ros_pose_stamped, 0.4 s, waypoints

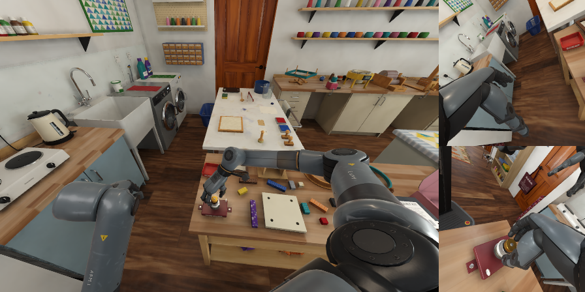R 474 -154 91, -1 -1 -100, -16 99 -1, 43, tips 17 17 124, 26 76 124, 6 77 125, -13 40 66. L 485 140 225, 0 0 -100, -100 0 0, 96, tips 17 13 122, 29 -106 123, 6 -107 125, -18 -107 121. Base. Camera 129 -33 690, 72 -30 -63, -38 -92 0
right_pose: {position: {x: 0.4744, y: -0.1545, z: 0.0905}, orientation: {x: 0.081, y: -0.997, z: 0.004, w: 0.007}}
right_gripper: {position: 0.0431}
right_thumb: {thumb_x: 0.0167, thumb_y: 0.0169, thumb_z: 0.1235}
right_index: {index_x: 0.0262, index_y: 0.0764, index_z: 0.1245}
right_middle: {middle_x: 0.0056, middle_y: 0.0767, middle_z: 0.1249}
right_ring: {ring_x: -0.0131, ring_y: 0.0401, ring_z: 0.0663}
left_pose: {position: {x: 0.4853, y: 0.1397, z: 0.2250}, orientation: {x: 0.707, y: -0.707, z: 0.000, w: 0.000}}
left_gripper: {position: 0.0960}
left_thumb: {thumb_x: 0.0168, thumb_y: 0.0127, thumb_z: 0.1220}
left_index: {index_x: 0.0291, index_y: -0.1060, index_z: 0.1235}
left_middle: {middle_x: 0.0056, middle_y: -0.1069, middle_z: 0.1246}
left_ring: {ring_x: -0.0180, ring_y: -0.1070, ring_z: 0.1210}
base: {forward: 0.0000, left: 0.0000, turn_left: 0.000}

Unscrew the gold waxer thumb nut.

right_pose: {position: {x: 0.4741, y: -0.1516, z: 0.0910}, orientation: {x: -0.253, y: -0.967, z: 0.004, w: 0.003}}
right_gripper: {position: 0.0279}
right_thumb: {thumb_x: 0.0167, thumb_y: 0.0220, thumb_z: 0.1236}
right_index: {index_x: 0.0260, index_y: 0.0717, index_z: 0.1245}
right_middle: {middle_x: 0.0056, middle_y: 0.0713, middle_z: 0.1240}
right_ring: {ring_x: -0.0133, ring_y: 0.0400, ring_z: 0.0659}
left_pose: {position: {x: 0.4852, y: 0.1401, z: 0.2250}, orientation: {x: 0.707, y: -0.707, z: 0.000, w: 0.000}}
